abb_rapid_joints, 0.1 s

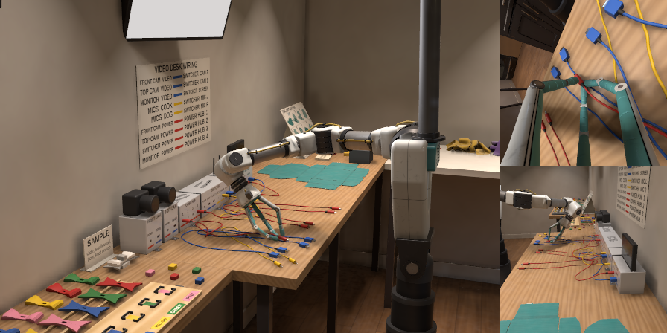R joints 86 35 -94 83 116 -108 51, 479 -202 16, -64 1 -77, 77 0 -64, 9, tips 0 -18 200, 6 4 200, -6 4 200. Torso joints 342. Base. Camera -145 1704 717, 35 -91 -22, -93 -36 0
MoveAbsJ [85.8,35.4,-93.7,83.1,115.5,-108.0,51.2], vmax, fine, tool0;
g_MoveTo 9.1;
Set_thumb [0.0,-18.1,200.3];
Set_index [6.0,4.4,199.7];
Set_middle [-5.8,4.4,199.8];
Set_torso [341.6];
Set_base [0.0,0.0,0.0];

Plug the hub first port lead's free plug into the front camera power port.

MoveAbsJ [85.8,35.4,-93.7,83.1,115.6,-108.0,51.1], vmax, fine, tool0;
g_MoveTo 0.0;
Set_thumb [0.0,-10.1,199.3];
Set_index [5.0,1.4,199.7];
Set_middle [-4.8,1.4,199.8];
Set_base [-0.1,0.0,0.0];
